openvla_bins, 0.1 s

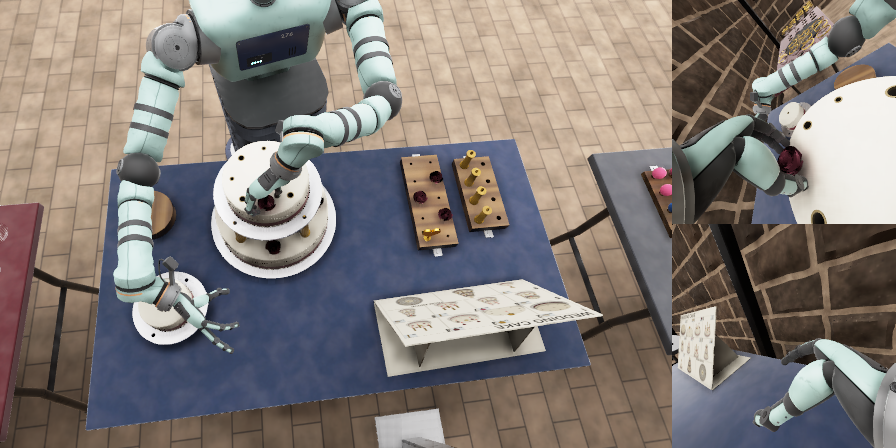R -238 189 945, 79 -5 61, 33 87 -36, 81, tips 13 -1 104, 18 79 105, 3 128 86. L -155 -50 934, -5 40 92, 80 -53 27, 43, tips 12 -10 105, 18 -67 106, 3 -66 105. Base. Camera 1117, 5 -39 -92

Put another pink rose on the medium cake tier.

128 128 128 128 128 128 255 128 128 128 128 128 128 128 128 128 128 128 128 128 128 128 171 128 127 128 128 128 128 128 128 128 128 128 128
